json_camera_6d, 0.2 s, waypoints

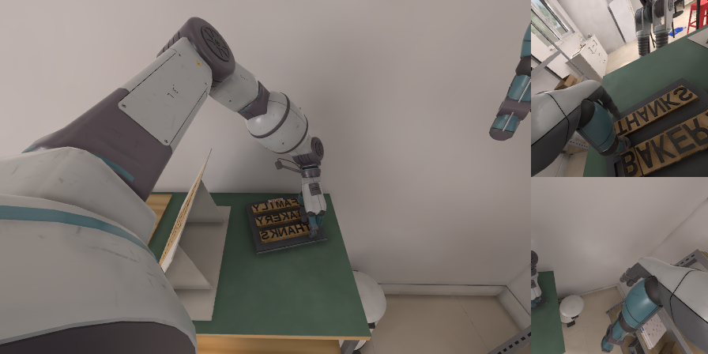R 325 -87 313, 0 80 60, 75 -40 53, 119, tips 21 -14 152, 30 130 154, 6 130 155. L 145 164 828, -1 82 58, -26 -56 79, 30, tips 21 -22 153, 22 -92 155, 9 -53 86. Base. Camera 1493, 0 -80 -60
{"right": {"position": [0.325, -0.087, 0.313], "rotation": [-0.663, -0.449, 0.599, 0.749, -0.400, 0.528], "gripper": 0.119, "thumb": [0.021, -0.014, 0.152], "index": [0.030, 0.130, 0.154], "middle": [0.006, 0.130, 0.155]}, "left": {"position": [0.145, 0.164, 0.828], "rotation": [-0.967, 0.141, -0.214, -0.256, -0.560, 0.788], "gripper": 0.030, "thumb": [0.021, -0.022, 0.153], "index": [0.022, -0.092, 0.155], "middle": [0.009, -0.053, 0.086]}, "base": [0.000, 0.000, 0.000]}

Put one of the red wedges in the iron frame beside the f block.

{"right": {"position": [0.325, -0.086, 0.312], "rotation": [-0.663, -0.451, 0.598, 0.749, -0.399, 0.529], "gripper": 0.119, "thumb": [0.021, -0.014, 0.152], "index": [0.030, 0.130, 0.154], "middle": [0.006, 0.130, 0.155]}, "left": {"position": [0.129, 0.129, 0.793], "rotation": [-0.927, 0.214, -0.309, -0.375, -0.537, 0.755], "gripper": 0.030, "thumb": [0.021, -0.024, 0.153], "index": [0.021, -0.093, 0.155], "middle": [0.008, -0.054, 0.092]}, "base": [0.000, 0.000, 0.000]}
